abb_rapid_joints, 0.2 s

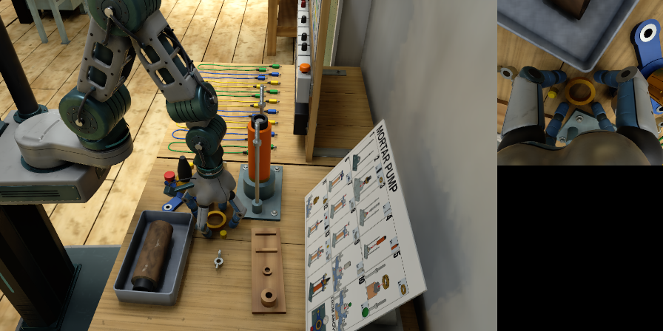R joints 17 0 20 142 0 18 -86, 456 -118 17, 0 0 -100, 35 94 0, 72, tips 0 -45 157, 45 0 157, 0 45 157, -46 0 157. Torso joints 575. Base. Camera 542 -793 794, 0 74 -67, 100 -1 -1
MoveAbsJ [16.7,-0.4,20.3,141.7,0.1,18.1,-85.7], vmax, fine, tool0;
g_MoveTo 71.9;
Set_thumb [0.0,-45.4,157.2];
Set_index [45.5,0.0,157.1];
Set_middle [0.0,45.5,157.1];
Set_ring [-45.6,0.0,157.0];
Set_torso [574.5];
Set_base [0.0,0.0,0.0];

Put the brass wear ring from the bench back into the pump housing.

MoveAbsJ [16.7,-0.4,20.4,141.7,0.2,17.7,-85.6], vmax, fine, tool0;
g_MoveTo 64.1;
Set_thumb [0.0,-41.4,157.2];
Set_index [41.4,0.0,157.1];
Set_middle [0.0,41.5,157.1];
Set_ring [-41.6,0.0,157.0];
